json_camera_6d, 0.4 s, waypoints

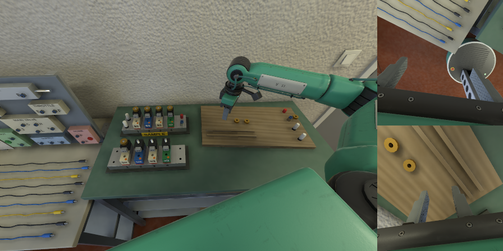R 172 -52 656, 0 66 75, -51 64 -57, 40. L -533 119 254, 0 66 75, 94 -26 23, 110. Base. Head -20 49. Camera 560, 0 -66 -75
{"right": {"position": [0.172, -0.052, 0.656], "rotation": [0.860, 0.380, -0.341, -0.510, 0.643, -0.571], "gripper": 0.040}, "left": {"position": [-0.533, 0.119, 0.254], "rotation": [-0.343, -0.706, 0.620, 0.939, -0.259, 0.226], "gripper": 0.110}, "base": [0.000, 0.000, 0.000], "head": [-0.350, 0.849]}

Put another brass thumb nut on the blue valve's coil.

{"right": {"position": [0.243, -0.056, 0.693], "rotation": [0.894, 0.333, -0.301, -0.449, 0.668, -0.593], "gripper": 0.040}, "left": {"position": [-0.533, 0.119, 0.254], "rotation": [-0.343, -0.706, 0.619, 0.939, -0.258, 0.226], "gripper": 0.110}, "base": [0.000, 0.000, 0.000], "head": [-0.349, 0.849]}
